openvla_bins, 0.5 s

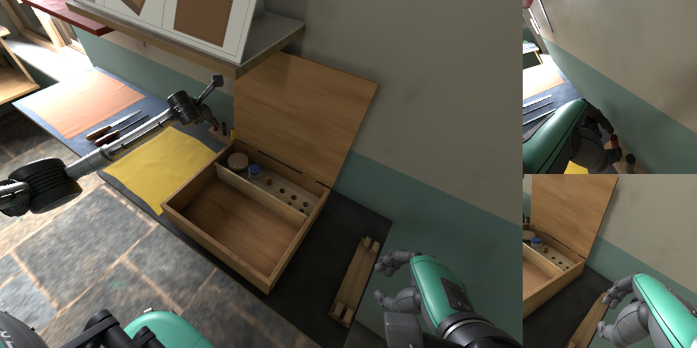R 197 174 395, -20 41 89, 42 -79 45, 26, tips 15 26 124, 24 67 126, 7 67 125, -10 40 66, -21 39 59. L -154 -171 781, 37 30 88, 58 67 -47, 12, tips 15 -28 124, 15 -65 125, 7 -44 75, -10 -40 66, -21 -39 60. Base. Camera 566, 3 -62 -78

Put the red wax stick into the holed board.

128 128 128 128 128 128 70 128 128 128 128 128 128 128 128 128 128 128 128 128 128 128 128 128 128 128 128 128 3 128 121 128 129 134 128 128 128 128 128 128 128 128 128 128 128 128 128
